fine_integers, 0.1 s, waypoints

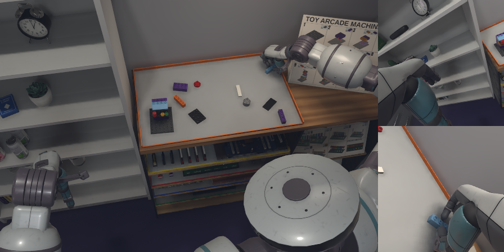R 807 -517 21, 6 -16 -98, 98 19 3, 9, tips 24 37 133, 26 79 135, 9 55 93. L 561 473 274, 0 0 -100, -100 0 0, 119, tips 21 14 152, 30 -130 154, 6 -130 154. Camera 28 340 1183, 49 -26 -83, -47 -88 0
80736,-51731,2100,19040,23016,-1293,941,2384,3720,13272,2612,7931,13528,875,5470,9268,56116,47272,27444,22211,-22207,2,11900,2137,1351,15194,2991,-12959,15360,575,-13010,15448

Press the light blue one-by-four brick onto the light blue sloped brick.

80752,-51694,1300,19071,23049,-1320,874,2404,3786,13268,2612,7939,13524,876,5382,9149,56080,47318,27436,22214,-22203,-2,11900,2136,1351,15194,2991,-12958,15360,574,-13010,15448
